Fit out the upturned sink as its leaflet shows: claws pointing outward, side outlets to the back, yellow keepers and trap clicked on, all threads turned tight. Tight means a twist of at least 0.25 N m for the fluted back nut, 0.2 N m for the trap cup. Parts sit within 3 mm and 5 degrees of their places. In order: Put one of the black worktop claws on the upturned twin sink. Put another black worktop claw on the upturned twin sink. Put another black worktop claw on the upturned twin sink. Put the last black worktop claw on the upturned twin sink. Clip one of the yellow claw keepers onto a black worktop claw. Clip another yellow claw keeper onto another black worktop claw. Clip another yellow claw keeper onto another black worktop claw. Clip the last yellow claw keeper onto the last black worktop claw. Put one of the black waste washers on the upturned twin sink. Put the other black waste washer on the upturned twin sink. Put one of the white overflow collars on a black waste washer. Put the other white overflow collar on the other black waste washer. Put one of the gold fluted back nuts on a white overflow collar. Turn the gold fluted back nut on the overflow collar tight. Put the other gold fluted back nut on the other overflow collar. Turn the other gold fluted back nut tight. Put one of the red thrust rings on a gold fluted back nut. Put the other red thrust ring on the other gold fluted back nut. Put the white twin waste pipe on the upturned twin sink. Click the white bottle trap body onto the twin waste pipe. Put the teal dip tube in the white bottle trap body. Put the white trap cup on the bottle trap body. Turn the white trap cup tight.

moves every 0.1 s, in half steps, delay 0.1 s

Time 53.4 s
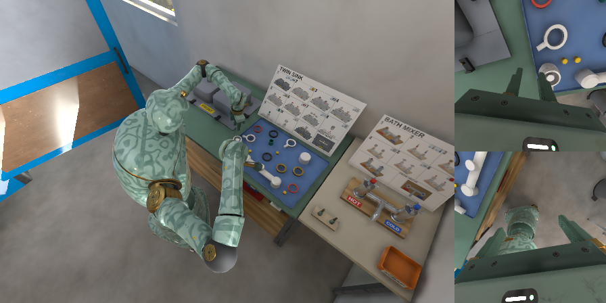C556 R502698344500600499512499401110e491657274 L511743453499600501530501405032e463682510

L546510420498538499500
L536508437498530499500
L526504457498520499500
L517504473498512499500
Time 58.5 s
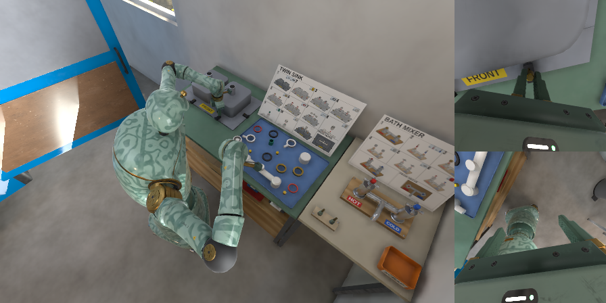C556 R502697344500600499512499401110e491657274 L481756497500600501535501406015e414689520

L497512501
L498516499
L500518500
L500512500
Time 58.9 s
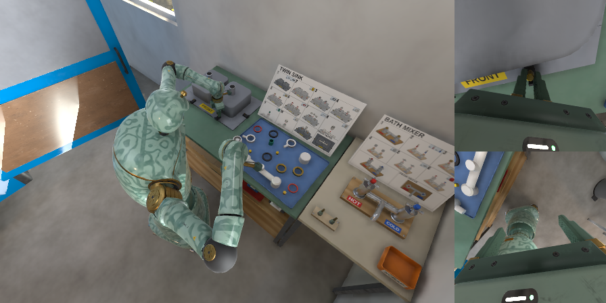C556 R502698344500600499512499401110e491657274 L481760497500600501535501406015e414689520

hold
hold
hold
L500510500
L500522500
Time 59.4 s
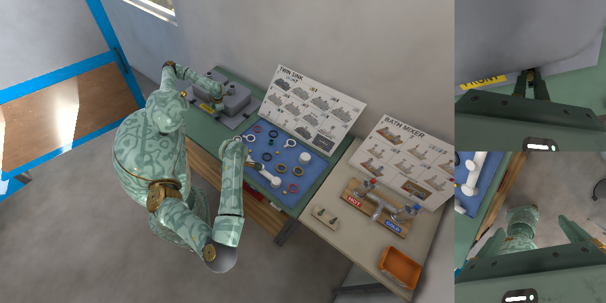C556 R502698344500600499512499401110e491657274 L481760497500600501535501406015e414689520

L498522499
L498526499
L498528499
hold
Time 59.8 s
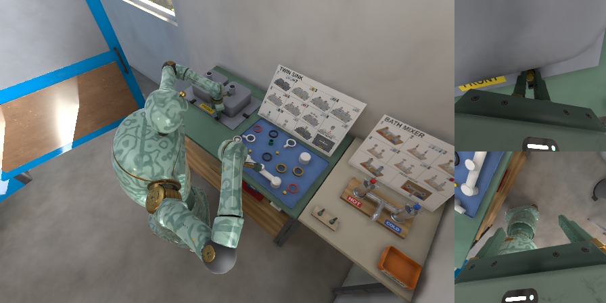C556 R501698343500600499512499401110e491657274 L481761497501600502535501406016e415689520

hold
hold
L498510499
L498500499
L498498499
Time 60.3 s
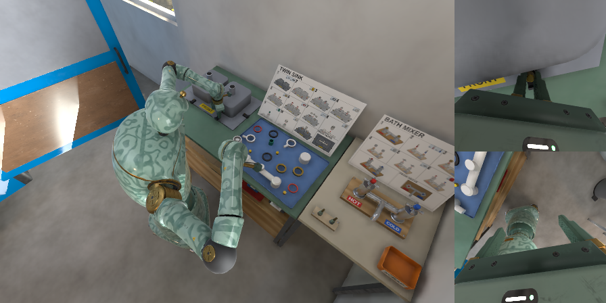C556 R502698343500600499512499401110e491657273 L481762497500600501535501406015e415689520

L498496499
hold
hold
L500498500500500500500
hold
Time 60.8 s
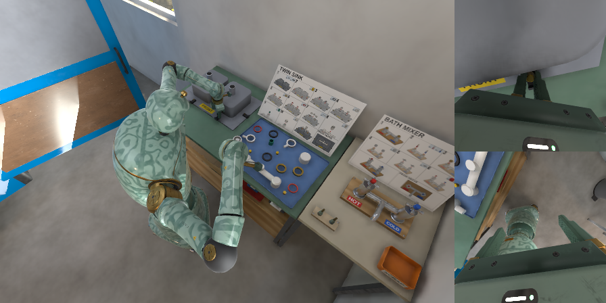C556 R502697344500600499512499401110e491657273 L481762497501600501535501406015e414689520

hold
hold
L498498499500500500511
hold
hold
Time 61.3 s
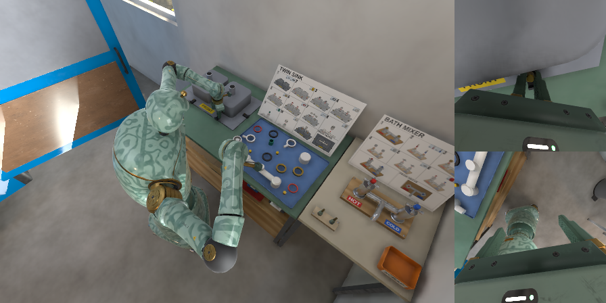C556 R502697344500600499512499401110e491657274 L481762497501600501535501406026e414689520

L500500500
L500492500
L498472499
L510458492
L539458467
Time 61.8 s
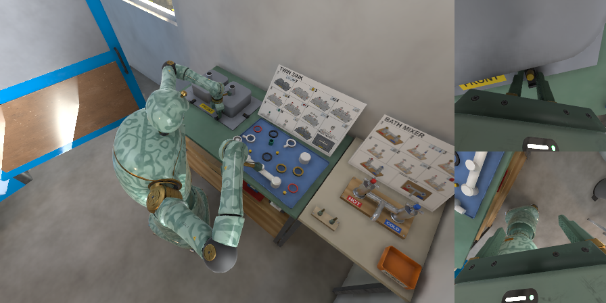C556 R502698344500600499512499401110e491657274 L481759497501600501535501406026e414689520

L568468443499500502500
L585484429
L592496424500500500503
L594500420
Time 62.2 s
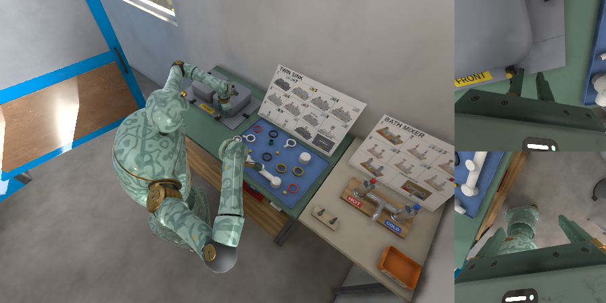C556 R502698344500600499512499401110e491657274 L493752487500600501535501406026e430689520

L594500420e627498464
L594498420
L596498421501500498500
L596500421
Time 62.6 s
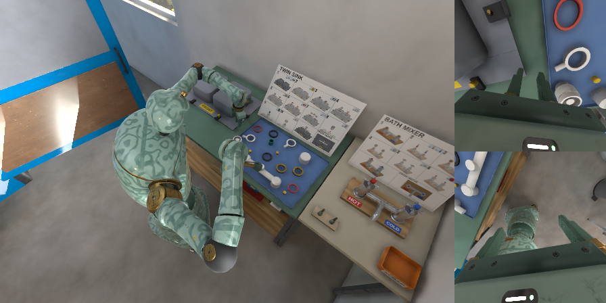C556 R502698344500600499512499401110e492657274 L514752469500600501535501406029e457689513

L595500423
L596500421
L596500421
L596500421
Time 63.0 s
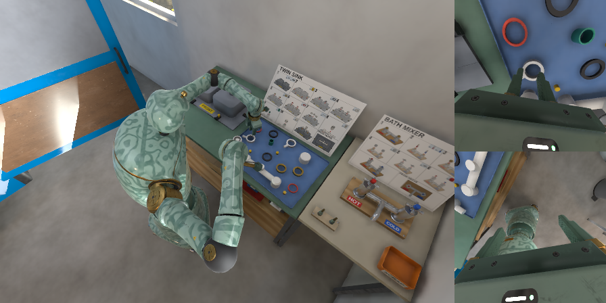C556 R502697344500600499512499401110e492657274 L534753452499600501535501406029e479690497

L595500423
L591500427
L586502432
L569508446502500496500
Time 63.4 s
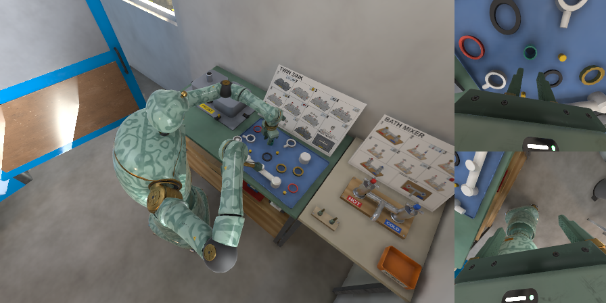C556 R502698344500600499512499401110e492657274 L557753433499600500535501406029e498692468

L552510460
L536508475
L524506487
L511504496
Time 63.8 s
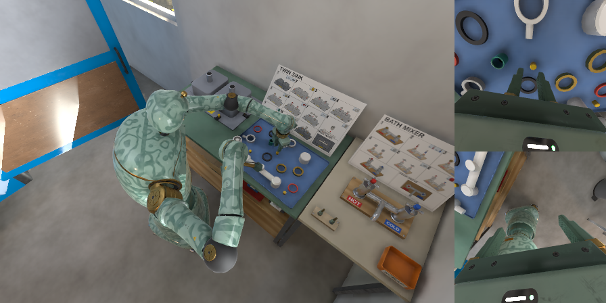C556 R502698343500600499512499401110e491657274 L567755425499600501535501406029e501694453

hold
hold
hold
L498520499498500499500
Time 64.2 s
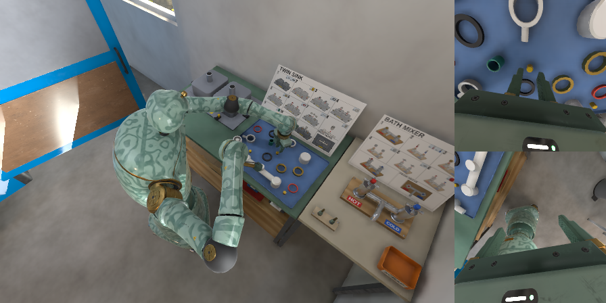C556 R502698344500600499512499401110e491657274 L567755424500600501535501406029e501694452

L494538499496500500500
L496540500
L498532499
L500522500
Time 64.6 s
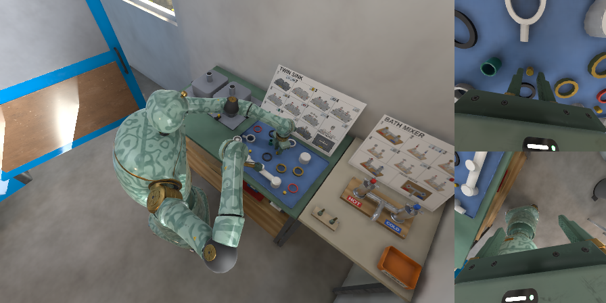C556 R502698344500600499512499401110e491657274 L567762424500600499535499406029e501697453

L500514500
hold
hold
L498498499500500500471
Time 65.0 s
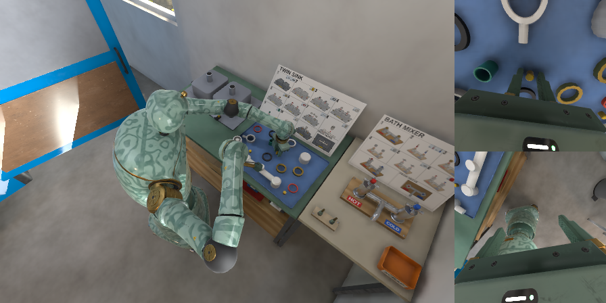C556 R502698344500600499512499401110e491657274 L567765424500600499535499406029e501699452

hold
hold
hold
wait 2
L490472508
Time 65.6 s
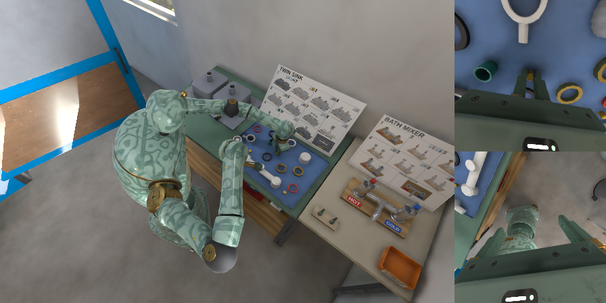C556 R502698343500600499512499401110e491657274 L567765424500600499535499406015e501699452

L478446519500498500500
L452438542500496500500
L427446563499494502500e464458622
L410466575499492502500
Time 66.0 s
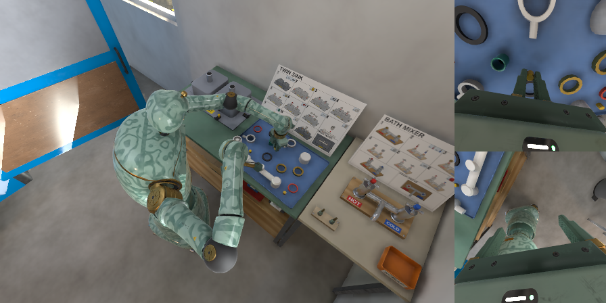C556 R502698343500600499512499401110e491657273 L560755430501600500537499407015e496692471

L403484581498492504500
L402498583500492504500
L402498585500492504500
L403498581499494502500
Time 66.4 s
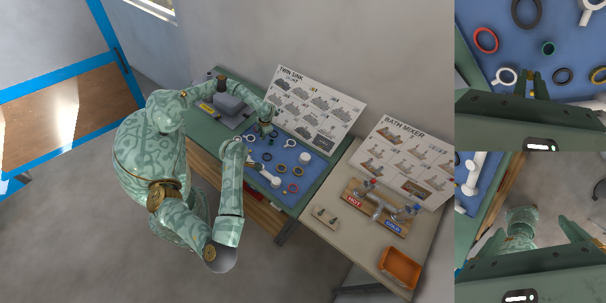C556 R502698344500600499512499401110e491657273 L540752448501600499542499409015e481689495

L403498581499494502500
L405500582501492503500
L405500582501492503500
L403500581499492502500
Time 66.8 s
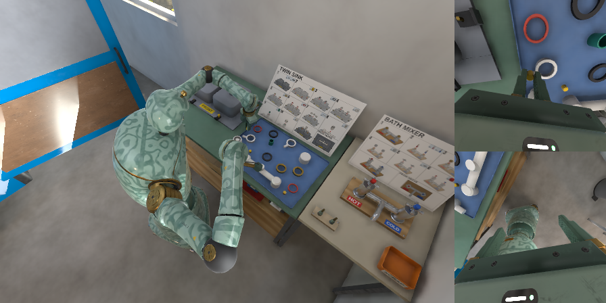C556 R502698344500600499512499401110e491657273 L523752463501600499546499411015e466689508

L403500581499492502500
L402500583499492502500
L404498584499494502500
L404498584501492503500
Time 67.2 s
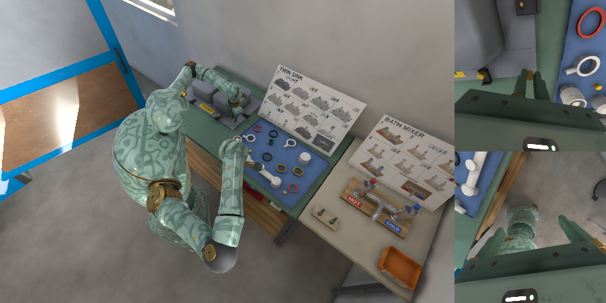C556 R502698344500600499512499401110e491657273 L503752481501600499551499414015e441689519

L406500580501492503500
L405500582500492500500
L405500582500492500500
L404502584499492502500e386502474
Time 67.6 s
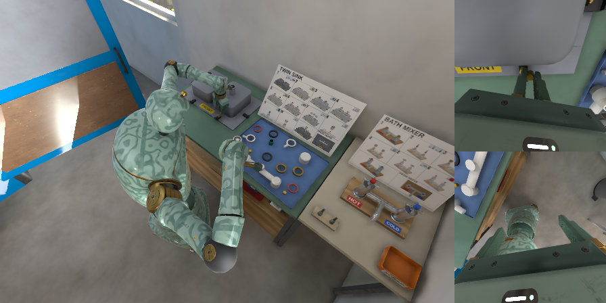C556 R502698344500600499512499401110e491657273 L483751498501600499556499417015e414688520

L405502582499494502500e394506467
L408504581502494501500e403506462
L407504583502492501500e417508460
L409504579502492501500
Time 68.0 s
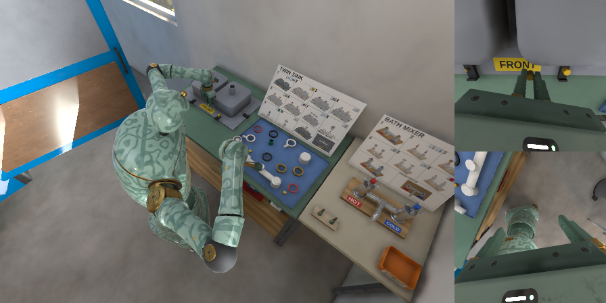C556 R502698344500600499512499401110e491657273 L462752516500600499560499420015e390689513

L416502573500494500500
L430502562500494500500e458506472
L443502551e473508481
L463504533502496501500e485506489
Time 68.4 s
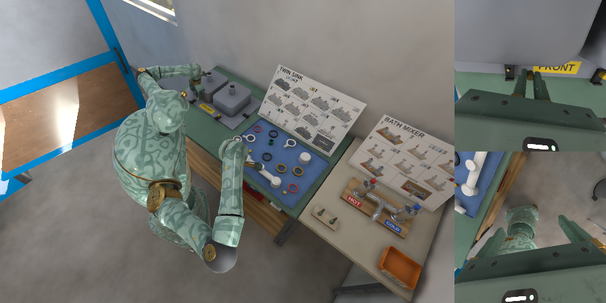C556 R502697344500600499512499401110e491657273 L443753533501600498564498424015e376691505

L477508520e491508491
hold
L497500501
L498498499
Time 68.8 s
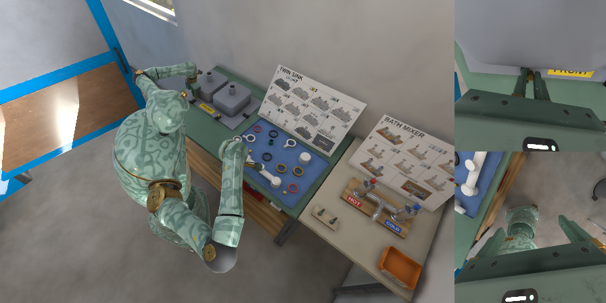C556 R502698344500600499512499401110e492657274 L439754537500600499565499424015e375692504

hold
hold
hold
hold
L502498501
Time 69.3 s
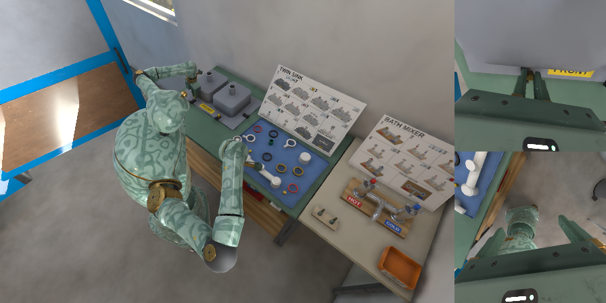C556 R502698344500600499512499401110e492657274 L439754537500600499565499424015e375692504

hold
hold
hold
L489506499
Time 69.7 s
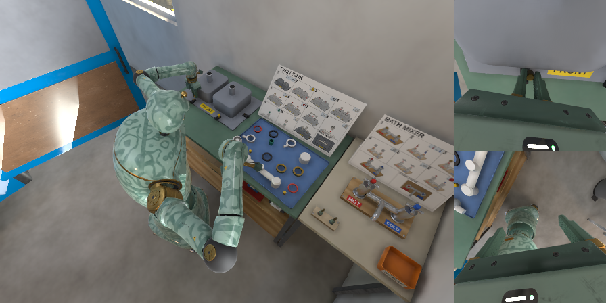C556 R502698344500600499512499401110e492657274 L439754537500600499565499424015e375692504

L482512501502500501500
L483510503
L488506501503500499500
L496508500
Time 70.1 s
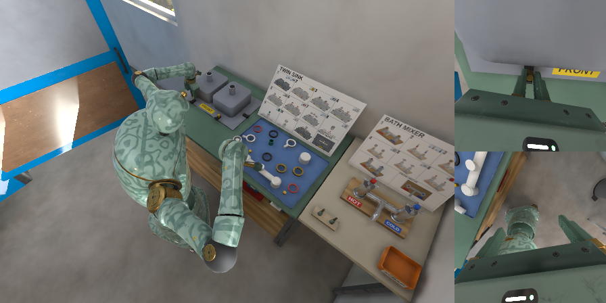C556 R502698344500600499512499401110e492657274 L436756537500600500565500424015e373692502

L498512499
L500518500
L500518500
L498514499
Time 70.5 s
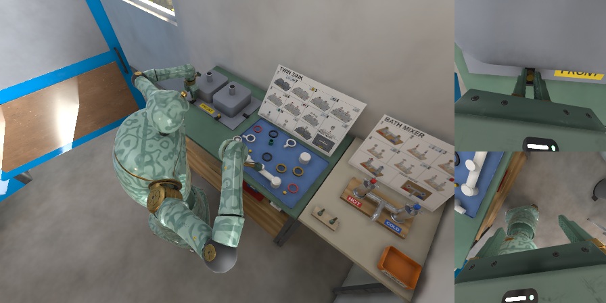C556 R502697343500600499512499401110e492657274 L436758537500600501566501424015e373693502

L500514500
hold
hold
L500504500e502506501
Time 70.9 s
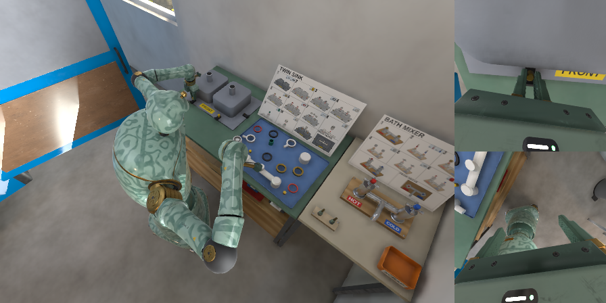C556 R502698343500600499512499401110e492657274 L435758537500600501566501424015e373693502

L500496500e500504500
L500488500e500498500
L500488500e500496500
Le500498500
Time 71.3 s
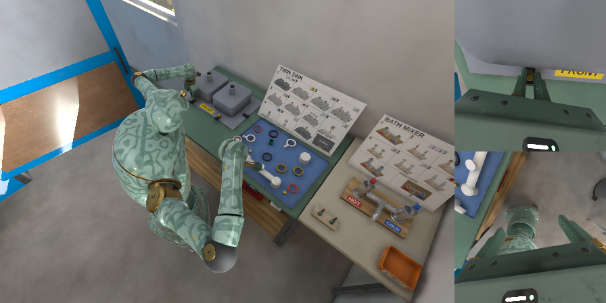C556 R502698343500600499512499401110e491657274 L435758537500600500565500424015e373693502

L498502499
L498512499
L498516499
L500512500
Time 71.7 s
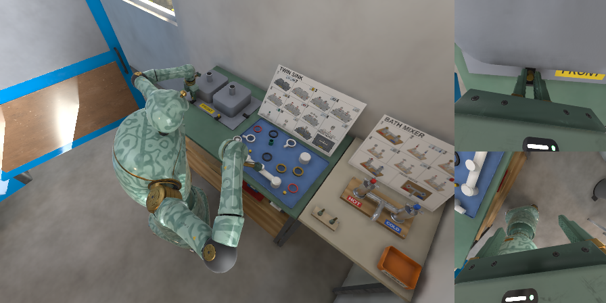C556 R502698344500600499512499401110e491657274 L435759537500600501565500424015e373693502

hold
hold
hold
L500510500e504508502
L500522500e504512502
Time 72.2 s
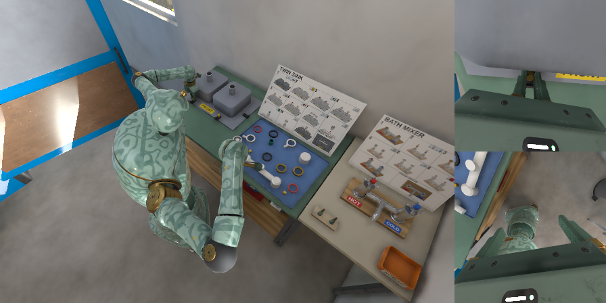C556 R502698344500600499512499401110e491657274 L435760537500600501565500424015e373694502

L500528500e504512502
L500530500e501516498
L500530500e501514498
hold
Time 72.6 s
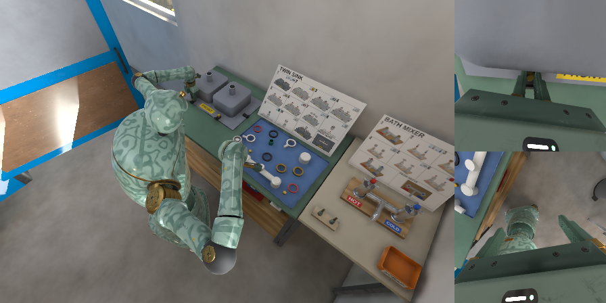C556 R501698343500600499512499401110e491657274 L435761537500600502565501424016e373695502

hold
hold
L500512500
L500500500
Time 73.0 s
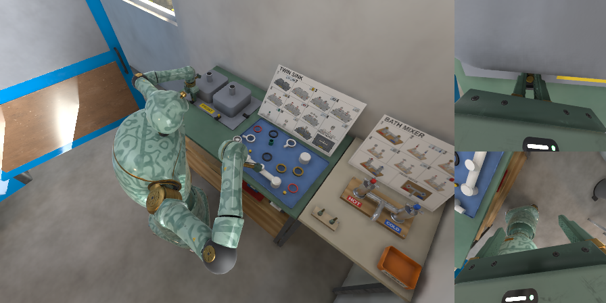C556 R502698343500600499512499401110e492657274 L435762537500600501565501424015e373695502

L500498500
L500496500
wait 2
L500500500
hold
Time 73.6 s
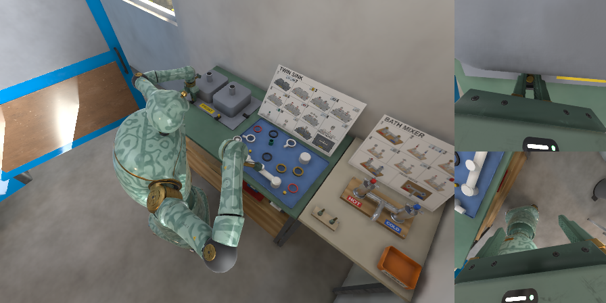C556 R502697344500600499512499401110e491657274 L435762537500600501565500424015e373695502

hold
hold
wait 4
L500500500500500500511
hold
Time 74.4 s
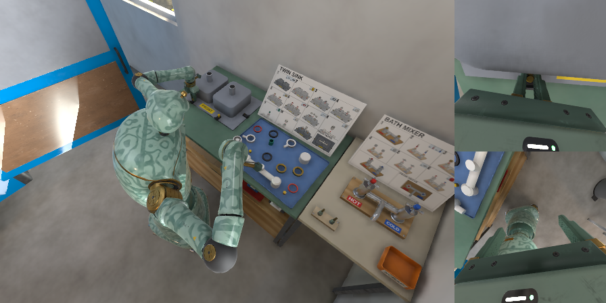C556 R502697344500600499512499401110e491657274 L435762537500600501565500424015e373695502

hold
L498486499
L498464499
L519446487
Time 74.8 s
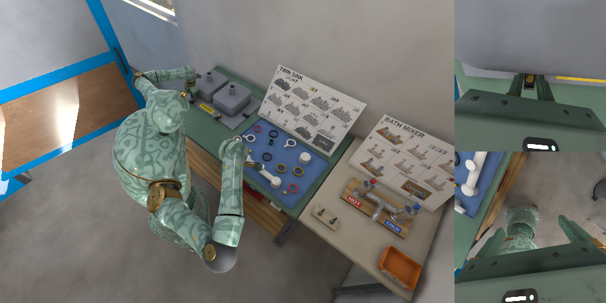C556 R502698344500600499512499401110e491657274 L435759537500600501565500424026e373693502

L550438468e522474519
L575440451e540474532
L587450441499500502500e550474539
L592454434e564478543
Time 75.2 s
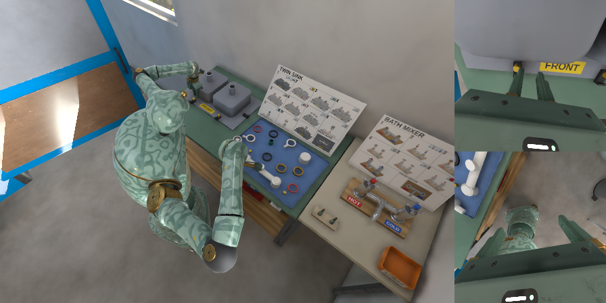C556 R502698344500600499512499401110e492657274 L445748531500600501565501424026e377688505

L592456430498500499503e574482541
L592460425e579490539
L591466423500500500500e593500538
L588480419
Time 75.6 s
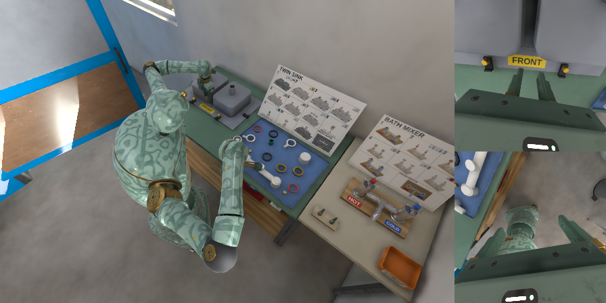C556 R502697344500600499512499401110e491657274 L467738514500600501565500424029e398685516

L587496417
L584506413
L583510411
L579512409500500500500
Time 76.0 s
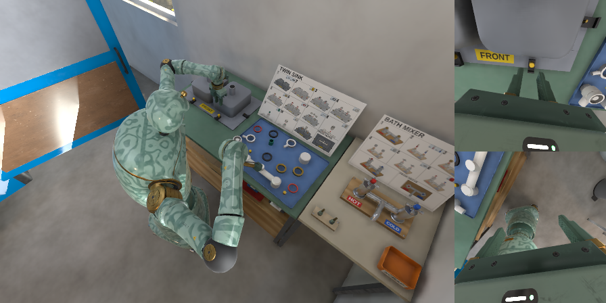C556 R502698344500600499512499401110e491657274 L486738496500600501565501424029e422687521

L576512407
L571512403
L570512400
L567512399
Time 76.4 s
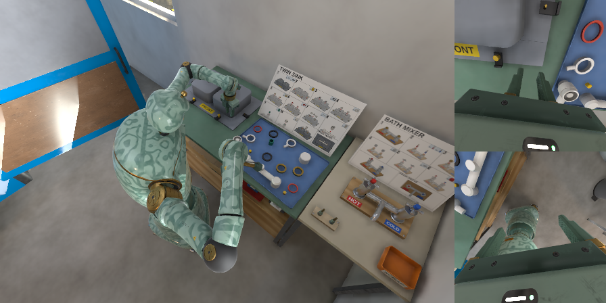C556 R502698344500600499512499401110e491657274 L503740475499600501565501424029e449692517

L566512396
L562512394
L558512393501500498500
L551518398
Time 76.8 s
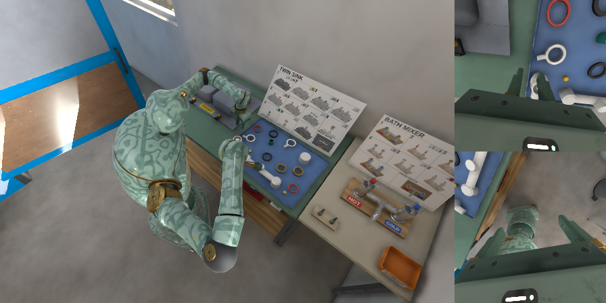C556 R502698344500600499512499401110e492657274 L516743452499600501565501424029e472694504

L548526401
L538534418
L526542439
L516540461
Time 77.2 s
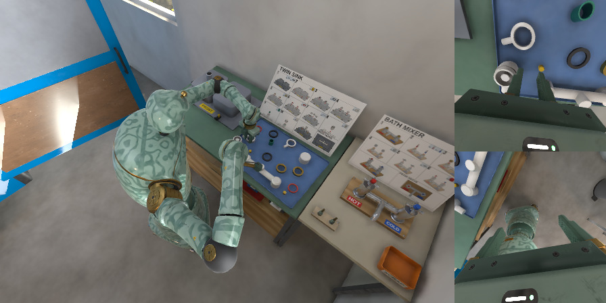C556 R502698343500600499512499401110e491657274 L525748434499600501565501424029e484697492

L511532476
L507518490
hold
hold
